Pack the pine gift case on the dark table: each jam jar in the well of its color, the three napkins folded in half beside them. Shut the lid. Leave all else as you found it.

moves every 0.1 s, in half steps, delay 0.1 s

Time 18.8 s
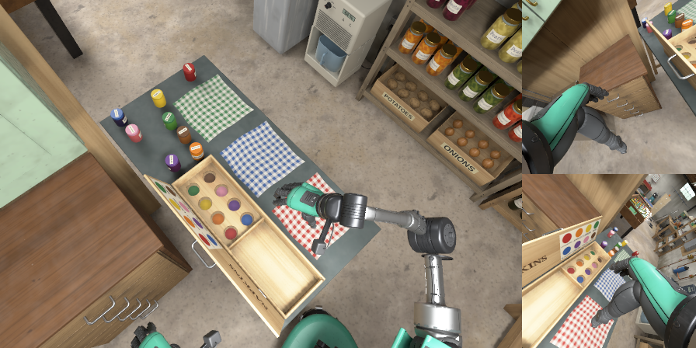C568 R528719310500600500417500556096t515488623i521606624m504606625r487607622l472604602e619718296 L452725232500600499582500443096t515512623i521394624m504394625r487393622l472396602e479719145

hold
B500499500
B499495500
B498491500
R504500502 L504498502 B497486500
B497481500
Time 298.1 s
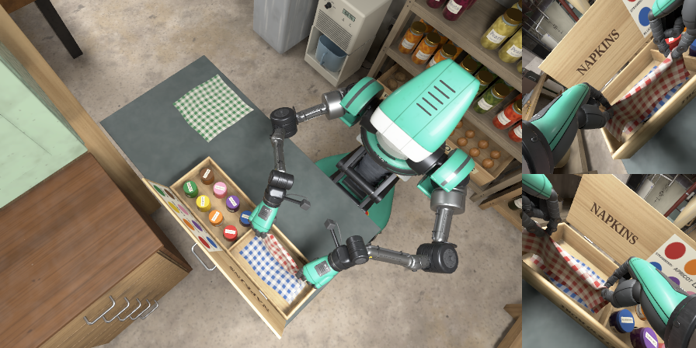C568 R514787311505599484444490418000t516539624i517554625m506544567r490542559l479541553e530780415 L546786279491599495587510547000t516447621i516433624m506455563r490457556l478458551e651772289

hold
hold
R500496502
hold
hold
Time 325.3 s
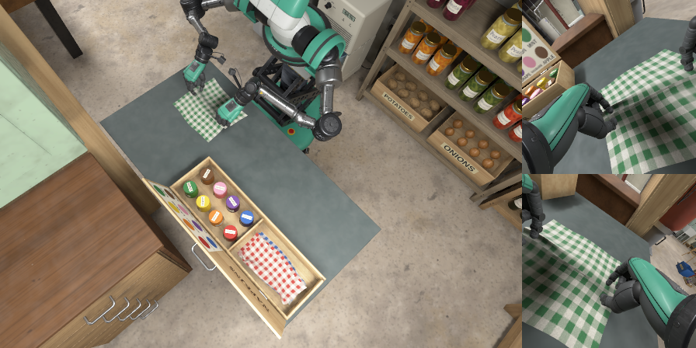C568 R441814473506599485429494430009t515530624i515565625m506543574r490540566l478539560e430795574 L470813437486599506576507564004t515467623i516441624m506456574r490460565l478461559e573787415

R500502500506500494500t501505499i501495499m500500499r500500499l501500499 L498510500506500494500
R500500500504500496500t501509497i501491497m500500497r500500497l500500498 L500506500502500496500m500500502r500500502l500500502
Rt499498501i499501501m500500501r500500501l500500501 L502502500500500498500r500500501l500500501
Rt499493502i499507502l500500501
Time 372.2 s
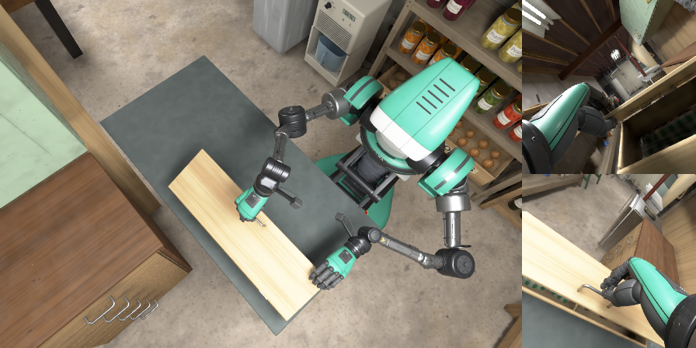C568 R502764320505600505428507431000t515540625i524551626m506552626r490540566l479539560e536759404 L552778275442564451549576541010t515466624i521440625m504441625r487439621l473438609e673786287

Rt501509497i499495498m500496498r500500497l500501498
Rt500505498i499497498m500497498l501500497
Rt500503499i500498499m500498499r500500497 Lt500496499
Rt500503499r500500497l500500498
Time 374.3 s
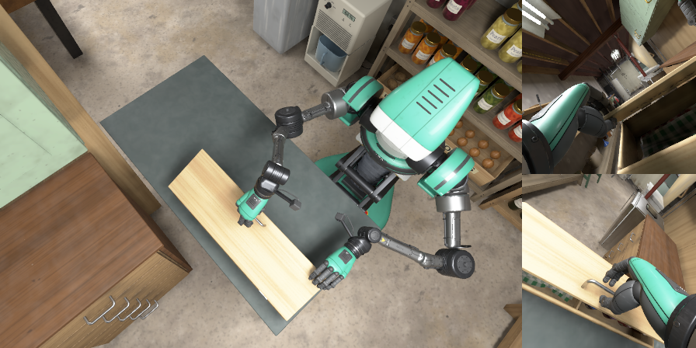C568 R503771321505600505428507431026t515526624i524567626m506568625r490540566l478539560e533765407 L552778275442564451549576541010t515466624i521440625m504441625r487439621l473438609e673786287

Lt499497500
hold
hold
hold
Rt500505500i499495500m500495500
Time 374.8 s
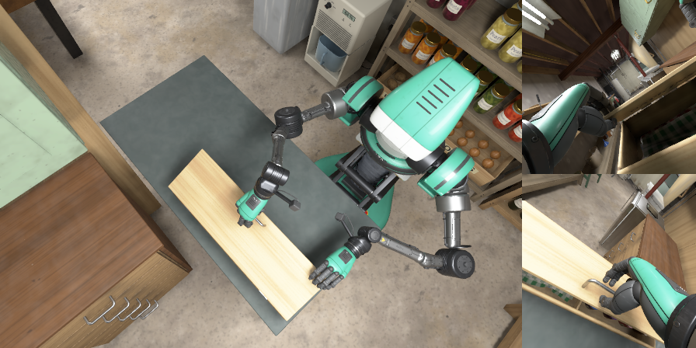C568 R503773321505600505428507431026t515526624i524567626m506568625r490540566l478539560e533766407 L552778275442564451549577541010t515466625i521440625m504441625r487439621l473438609e673786287

Ri499494500 Lt500497499
Rt500505500i500494500m500495500
Rt500504500i500494500m500495500
Rt500504500i500494500m500495500
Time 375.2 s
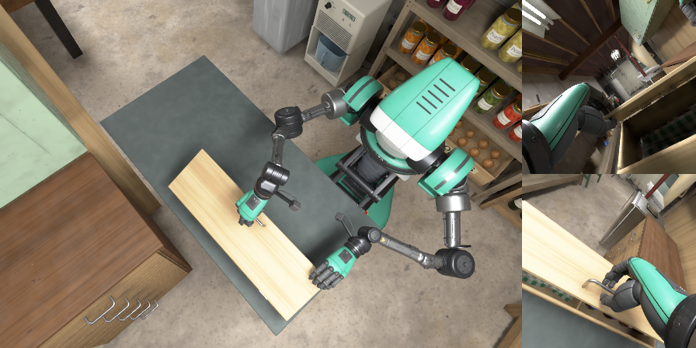C568 R503773321505600505428507431015t515531624i524561626m506562625r490540566l478539560e533766407 L552778275442564451549576541010t515466624i521440625m504441625r487439621l473438609e673786287

Rt500504500i500494500m500495500
Rt500504500i500494500m500494500
Rt500504500i500494500m500495500 Lt501497499
Rt500504500m500494500
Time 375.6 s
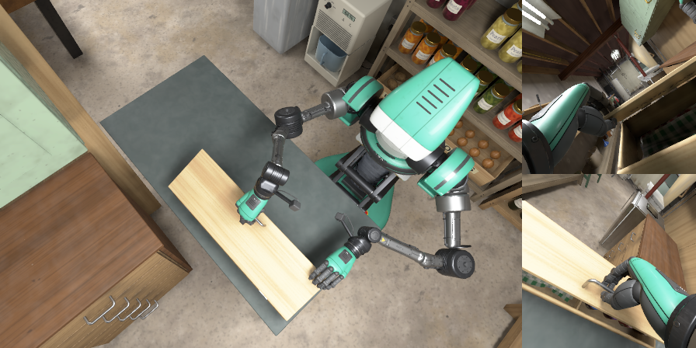C568 R503773321505600505428507431004t515536624i524554626m506556626r490540566l478539560e533766407 L552778275442564451549576541010t515466624i521440625m504441625r487439621l473438609e673786287

Rt500505500i500497499
Rt500503499i499495498m500499499
Rt501509496i498493497m500497497r500501499l501500498
Rt501515493i497491496m499495496r500500497
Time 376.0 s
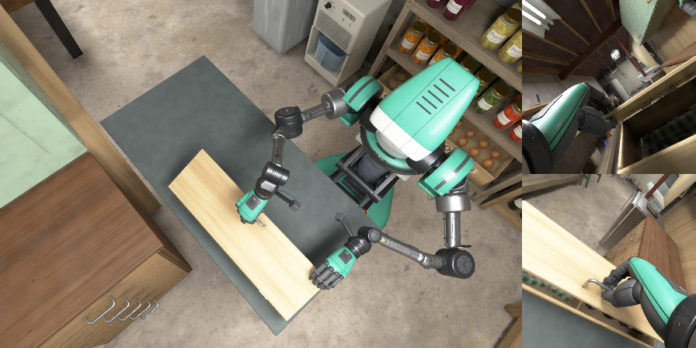C568 R503773321505600505428507431000t515538625i524552626m506552625r490540566l478539560e533766407 L552778275442564451549576541010t515466624i521440625m504441625r487439621l473438609e673786287

Rt502516494i497490497m499494497l501500497
Rr500500497 Lt500498500
Rt501513495m500496498r500500497l500500498
Ri497489495l500500498
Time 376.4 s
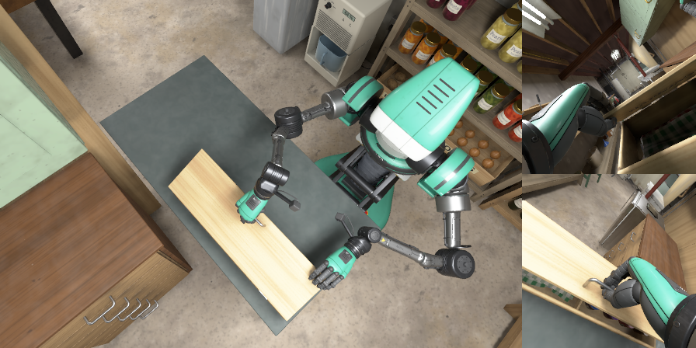C568 R503773321505600505428507431000t515541623i524552626m506549624r491540562l479539556e533766407 L552778275442564450549577541009t515465624i521440625m504441625r487439621l473438609e673786287

R502496502t501514495i497488495r499500497l500500498 Lt499499500
hold
Rr500501497l500501498 Lt499500500
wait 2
Rr500501498l500501498 L502498502t500505500i500496500m500496500r500497500l500496500
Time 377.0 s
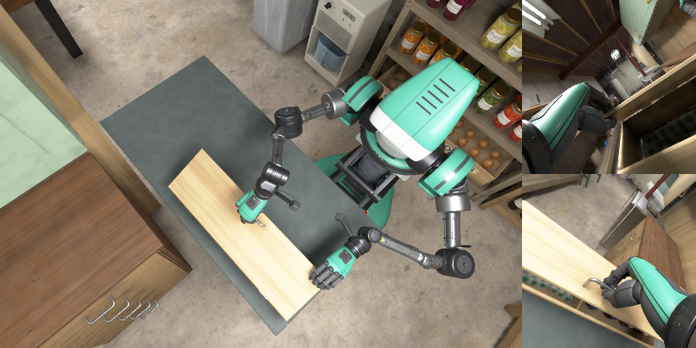C568 R503773321505600505428507431000t515541623i524551626m506550623r490541558l479540553e533766407 L552778275442564451549576541009t515465624i521440625m504441625r487439621l473438609e673786287

Lt500512499i500490500m500490500r500491500l500491500
L506498504t500517500i500485500m500485500r500489500l500489500
Rr499501499l500501499 L510496507t500513500r500488500l500489500
L513492511l500492500
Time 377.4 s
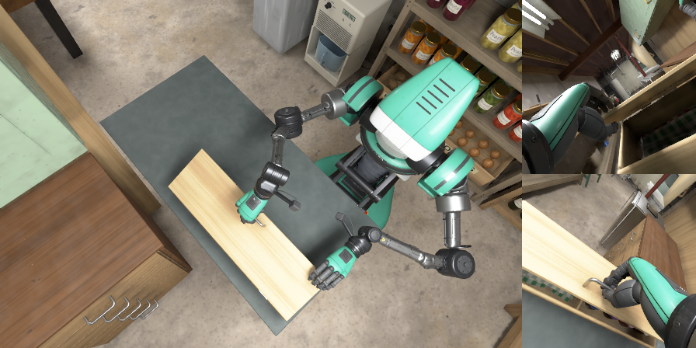C568 R503773321505600505428507431000t515541623i524551626m506550623r490542556l478541551e533766407 L552778275442564451549577541033t515477624i521429625m504429625r487430621l473429609e673786287

L517490515
L521486521
L524484524
L528482526
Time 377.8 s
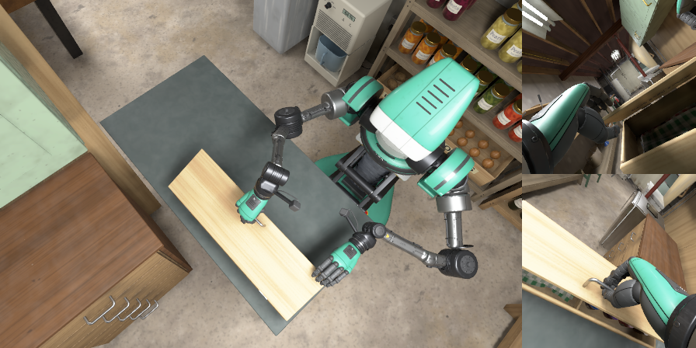C568 R503773321505600505428507431000t515541623i524551626m506550623r490542556l478542551e533766407 L556776279442564451549577541042t514482624i521425625m504425625r487425621l472423609e675786287

L528482526502500496500
R504498502 L528482526507500492500
R506502504 L528480526511500489500
R508506507 L528478524513500487500e502472496
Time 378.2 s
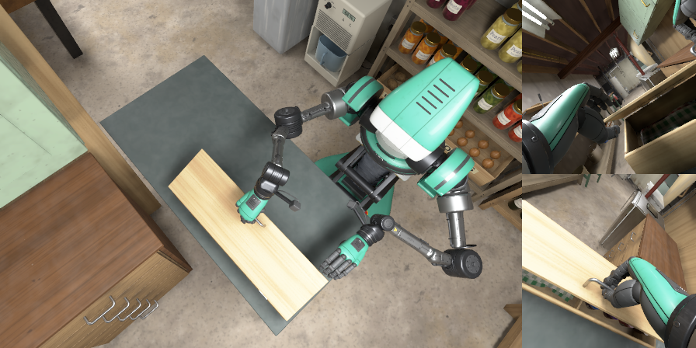C568 R503773321505600505427507432000t515541623i524551626m506550624r490542556l478542551e533766407 L562773284444568453552573544042t514482624i521425625m504425625r487425621l472423609e678784287

R509510509 L529480522513500483500
R511514511 L529480522513500481500
R513518511 L528480524515500483500
R513520511 L529480522515500483500
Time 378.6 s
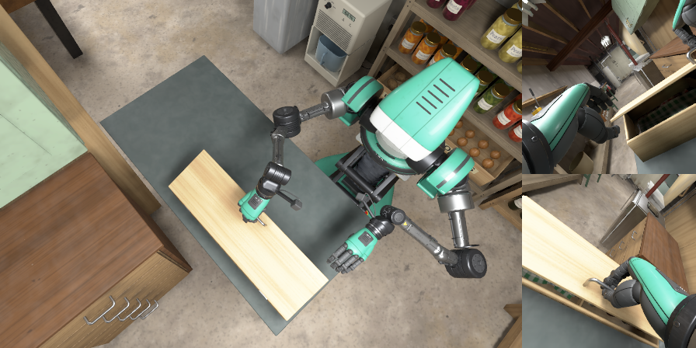C568 R505777323505600505427507432000t515541623i524551626m506550624r490542556l478542551e532768409 L568769289453579460560562551042t514482624i521425625m504425625r487425621l472423609e678779286

R511520511 L527480520513500485500
R511520511 L521484515511500487500
R509520511 L517488513509498489500
R509518509 L511492511507498492500
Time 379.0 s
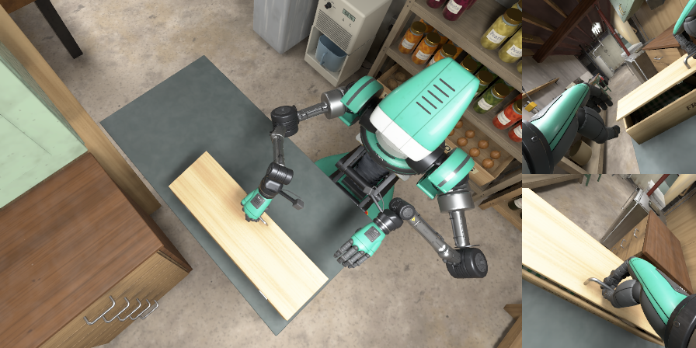C568 R507782325505600505427507432000t515541623i524551626m506550623r490542556l478542551e530773413 L573766293462587468566550556042t514482624i521425625m504425625r487425621l472423609e676775286

R508514507 L508492507504500496500
R506512504
R506508504
R504504504
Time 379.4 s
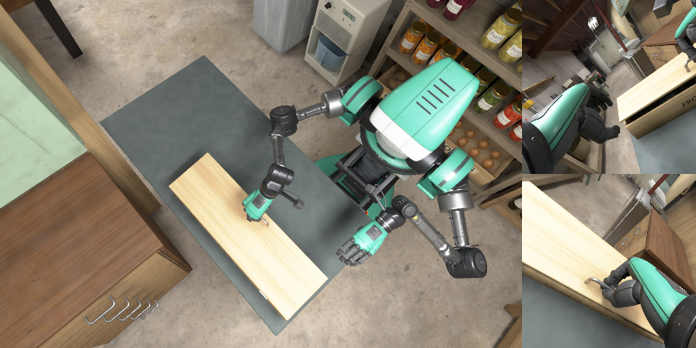C568 R508785326505600505427507432000t515541623i524551626m506549623r490542556l478542551e530776415 L574765294464588470567547557042t514482624i521425625m504425625r487425621l472423609e675774286

Rt500512496m499495498r500501500
R502498502
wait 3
R502498502
R504500502
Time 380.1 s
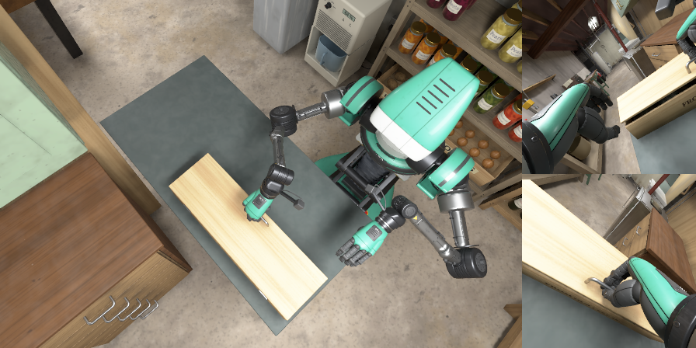C568 R508786326505600505428507431000t515541624i524551626m505549624r490543556l478542551e530776415 L574765294464588470567547557042t514482624i521425625m504425625r487425621l472423609e675774286

R504504502
R504504502
R504504502
R502504502
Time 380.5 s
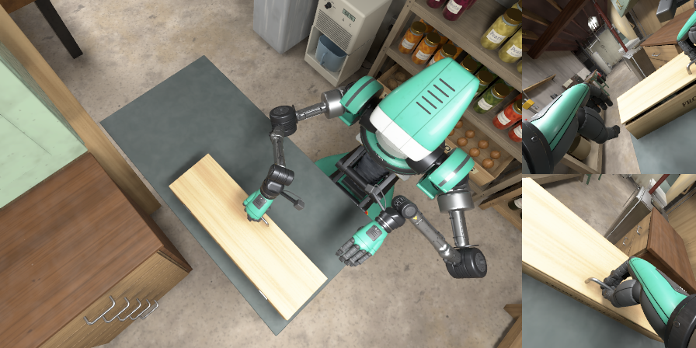C568 R508788326505600505428507431000t515541624i524551626m505549624r490543556l478542551e530777416 L574765294464588470567547557042t514482624i521425625m504425625r487425621l472423609e675774286

R502504502
R502504502
R502504502t501513495
R502504502 L502500502
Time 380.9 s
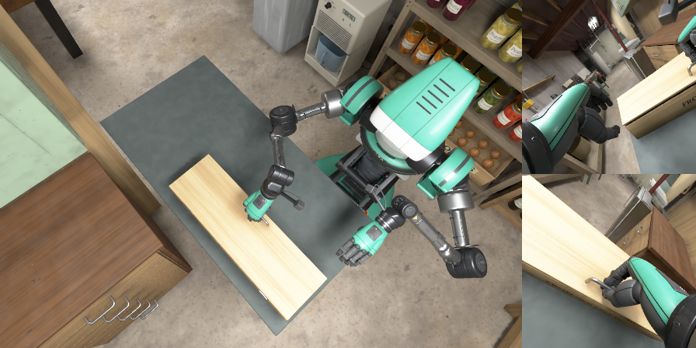C568 R508789326505600505428507431000t515541624i524550626m505549624r490543556l478542551e529778416 L574765294464588470567547557042t514482624i521425625m504425625r487425621l472423609e675774286

R502504502
R502504502
R502502502
R502502502
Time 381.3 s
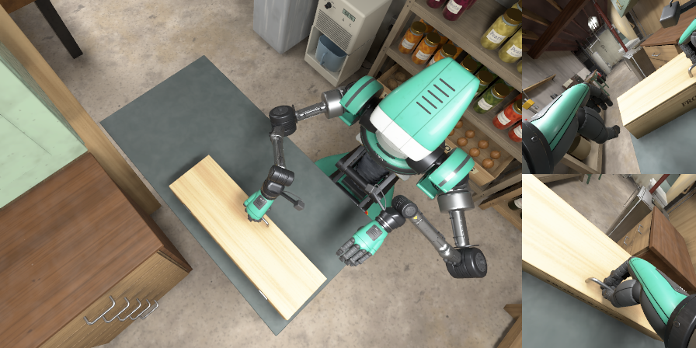C568 R509790327505600505428507431000t515541624i524550626m505548624r490543556l478542551e529779417 L574765294464588470567547557042t514482624i521425625m504425625r487425621l472423609e675774286

hold
R502504500
hold
hold
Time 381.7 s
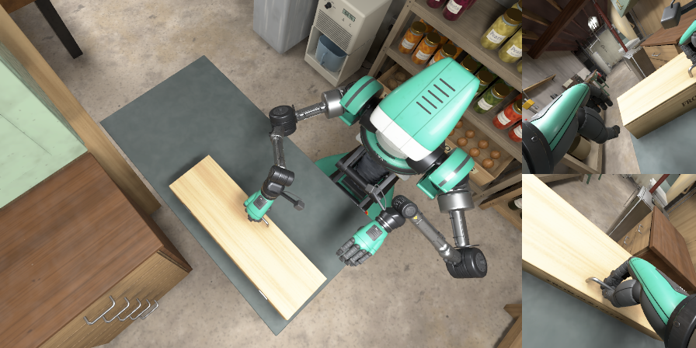C568 R509791327505600505428507431000t515542623i524550625m505548623r490543556l478542551e529779417 L574765294464588470567547557042t514482624i521425625m504425625r487425621l472423609e675774286

hold
Rt500506498i499495498m500498499 Lt501505500i500495500m500495500r500495500l500494500
Rt500499500i499500500m500499500 Lt501511500i500489500m500489500r500489500l500489500
Ri500501500m500501500 Lt500516500i500484500m500484500r500484500l500485498
Rt500498500i500502500m500502500 Lt500518500i500482500m500482500r500482500l500485496
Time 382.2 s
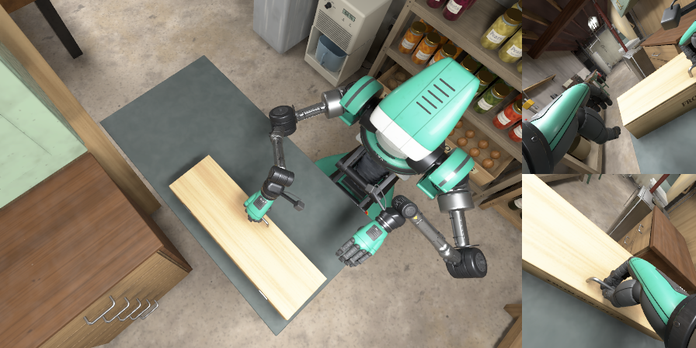C568 R509791327505600505428507431000t515541624i524550625m505548624r490543556l478542551e529779417 L574765294464588470567547557050t515486624i521421625m504420625r487420621l472417610e675774286

Rt500498500i500502500m500503500 Lt500518500i500485501m500482500r500485500l500487495
R500498502t500497500i500503500m500503500 Lt500516499i500486499m500484500r500488500l500489495
Rt500491500i500512500m500510501r500499504l500498503 Li500491498r500492500l500493496
Rt500485500i500517500m500516501l500499503 Lr500493500
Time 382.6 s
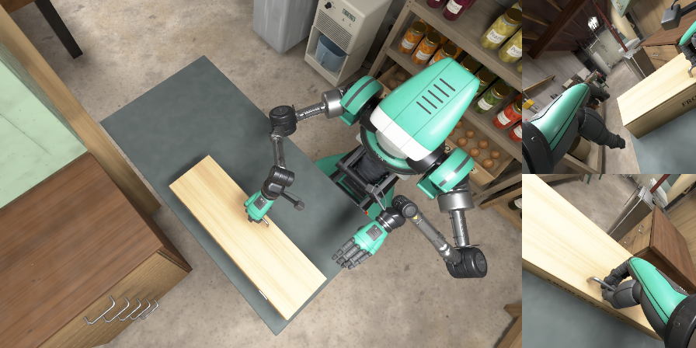C568 R509791327505600505428507431000t515539624i523553626m505551624r490543556l478542551e529780417 L574765294464588470567547557094t515508624i521399626m504398626r487400622l472400605e675774286

Rt500481501i500518500m501520502r500498507l501498506
Rt500480501i500519500m501521501l501499503 Li500497499
Rt500480501i500518500m501520501r500500504
Rt500481500i500519500m500519500r500500502l500500502
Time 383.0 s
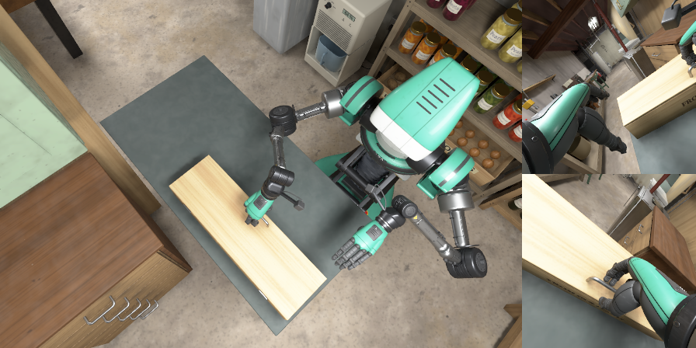C568 R509791327505600505428507431037t515520624i524572626m506572626r490541562l478540556e529780417 L574765294464588470567547557096t515512623i521398625m504394626r487393622l472396602e675774286

Rt500481500i500518500m500518500r500500502
Rt500481499i500518500m500518500
Rt500485498i500516498m500517499r500500502l500500502
Rr500499501
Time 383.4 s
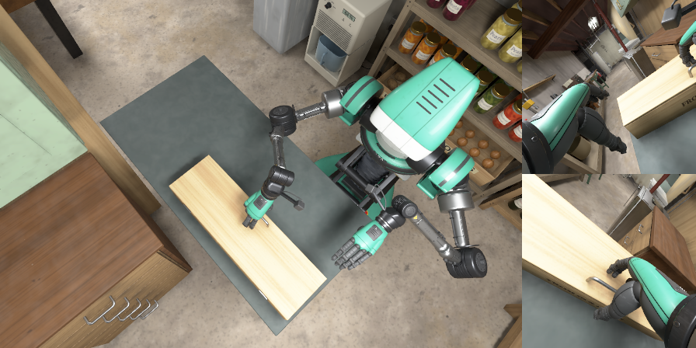C568 R509791327505600505428507431078t515499625i524593626m506592626r490541565l478540558e529780417 L574765294464588470567547557096t515512623i521396625m504394626r487393622l472396602e675774286

hold
Ri500503499l501499501
hold
hold
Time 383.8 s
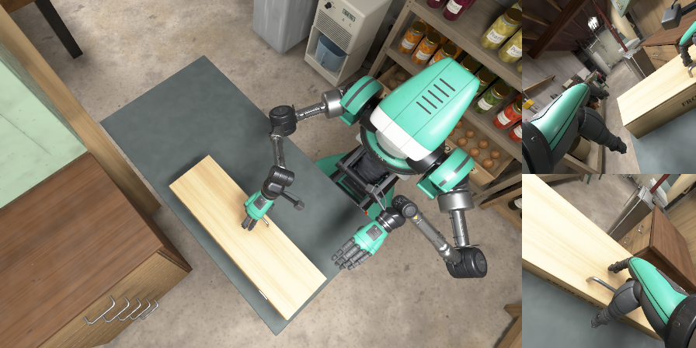C568 R509791327505600505428507431096t515487623i523603625m506606625r490540566l478540559e529780417 L574765294464588470567547557096t515512623i521396625m504394626r487393622l472396602e675774286

hold
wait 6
R500496500
R500492500
R502488500 L502498500
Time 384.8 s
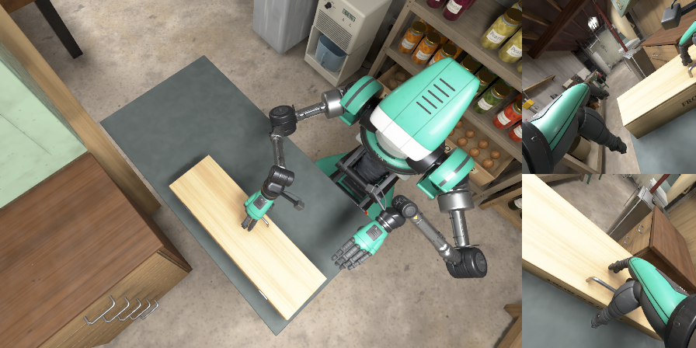C568 R509791327505600505428507431096t515487623i523605625m506606625r490540566l479539560e529779417 L574765294464588470567547557096t515512623i521396625m504394626r487393622l472396602e675774286

R502484502e498486502 L502496502500500498500
R500476502 L504496502
R500468502 L506496504502500496500
R504458502 L508496505504500496500
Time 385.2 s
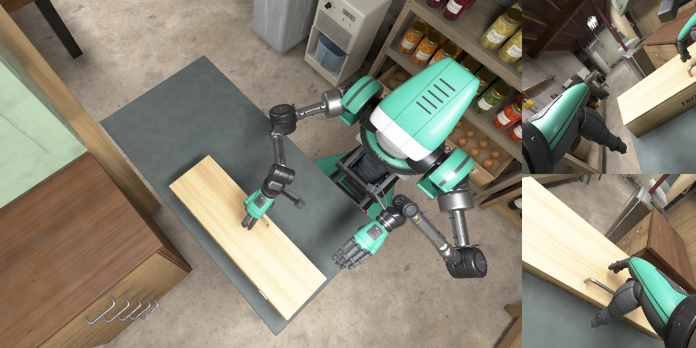C568 R509788327505600505428507431096t515487623i523605625m506606625r490540566l479539560e529777417 L575765294465589470568546557096t515512623i521396625m504394626r487393622l472396602e675773286

R509452509498500502500 L508494507504500496500
R517448519496500506500 L510492507504500496500
R526452534493500508500 L510492507504500494500
R535460544489500509500 L508492507504500494500
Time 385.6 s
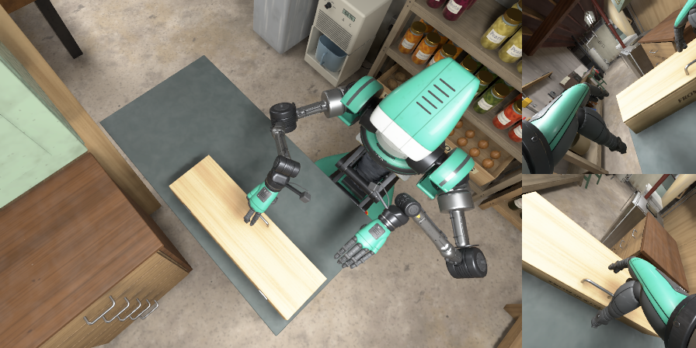C568 R511777329502600503427504431096t515487623i523605625m506606625r490540566l479539560e529773416 L577764296468591473569542559096t515512623i521396625m504394626r487393622l472396602e674772286

R541466549489500511500 L508494507504500494500
R541468551489500511500 L510494507504500494500
R541470549491500511500 L510494507502500494500
R539472547491500509500e493496542 L510492507504500494500
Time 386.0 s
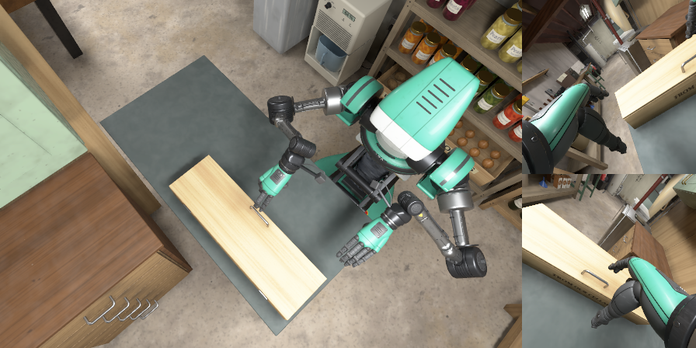C568 R518770338495600495427493432096t515487623i523605625m506606625r490540566l479539560e527774425 L578763297471593476570537560096t515512623i521396625m504394626r487393622l472396602e673771286

R535476542491500507500 L508492505504500496500
R532478538491500507500 L508494505504500496500
R526482530493498508500e498488532 L506496504502500496500
R519486523496498506500e498480532 L506496502502500496500
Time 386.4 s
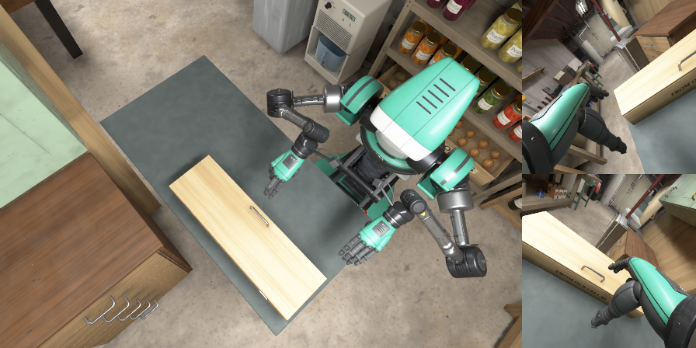C568 R526765348487598487429482432096t515487623i523605625m506606625r490540566l479539560e526774433 L580762298475594479572533561096t515512623i521396625m504394626r487393622l472396602e672770286

R515490517e499484522 L504498502
R509494513500500500500 L502498502
R504494506
hold
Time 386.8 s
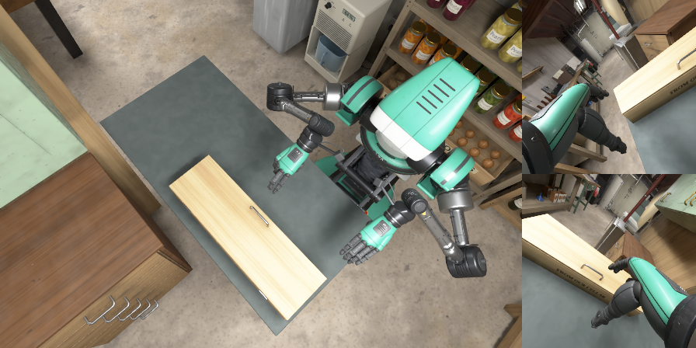C568 R528763351485598486429479432096t515487623i523605625m506606625r490540566l479539560e525771438 L581761298476595479572532562096t515512623i521396625m504394626r487393622l472396602e672769286

R502500500500500500500
hold
hold
hold
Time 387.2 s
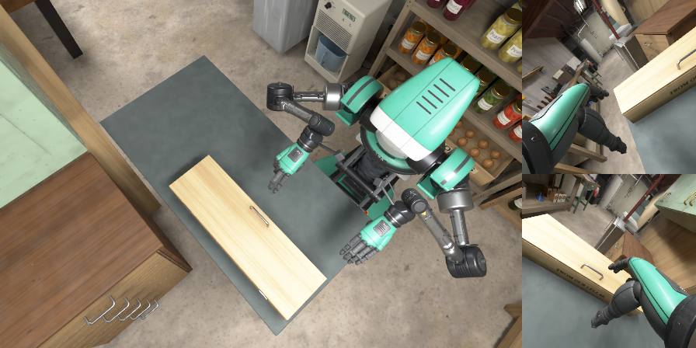C568 R528763351485598486429479432096t515487623i523605625m506606625r490540566l479539560e525771438 L581761298476595479572532562096t515512623i521396625m504394626r487393622l472396602e672769286

hold
R500500500
hold
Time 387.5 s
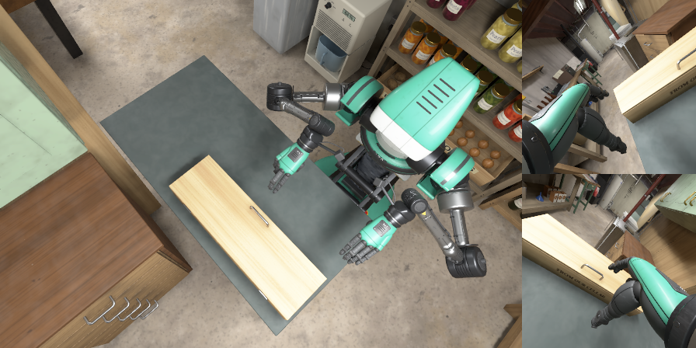C568 R528763351485598486429479432096t515487623i523605625m506606625r490540566l479539560e525771438 L581761298476595479572532562096t515512623i521396625m504394626r487393622l472396602e672769286

R500500500
hold
hold
hold
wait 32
done
